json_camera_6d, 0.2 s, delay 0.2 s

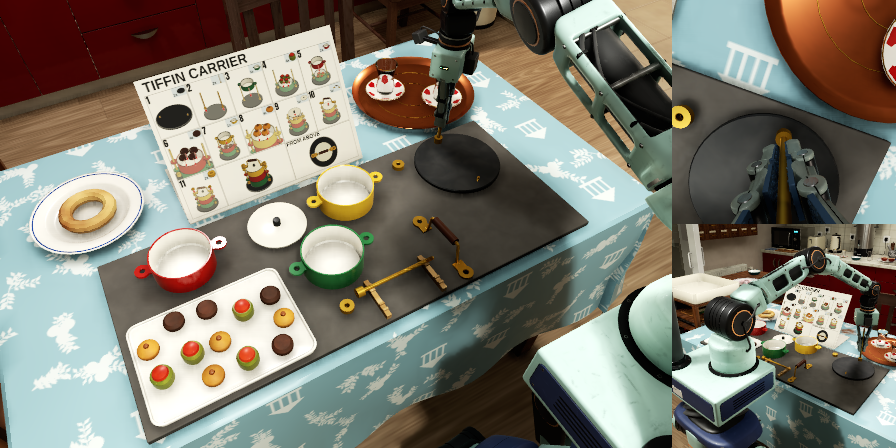R 238 -240 1160, 3 65 76, 45 -69 57, 7. Base. Camera 829, -2 -65 -76
{"arm": {"position": [0.238, -0.240, 1.160], "rotation": [-0.893, -0.327, 0.308, 0.449, -0.688, 0.570], "gripper": 0.007}, "base": [0.000, 0.000, 0.000]}

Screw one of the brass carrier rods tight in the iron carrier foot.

{"arm": {"position": [0.237, -0.240, 1.160], "rotation": [-0.225, -0.739, 0.636, 0.974, -0.187, 0.127], "gripper": 0.017}, "base": [0.000, 0.000, 0.000]}
